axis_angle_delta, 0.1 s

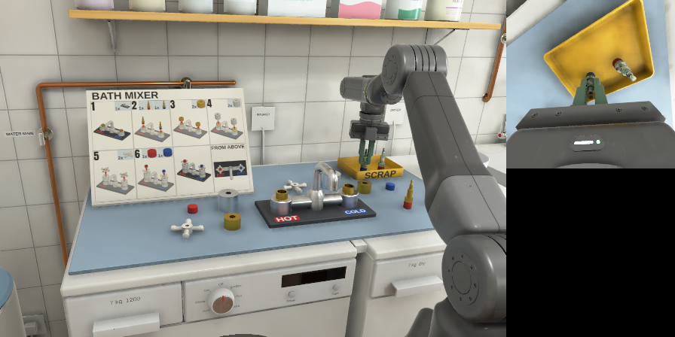R 479 -583 57, 0 0 -100, -88 -48 0, 12. Base. Camera 71 589 471, 54 -76 -36, -81 -59 3

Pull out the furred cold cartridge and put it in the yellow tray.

position: 0.0 0.0 -0.1; rotation: -0.93 0.36 -0.01 0.1; gripper: 3.6
base: 0.0 0.0 0.0
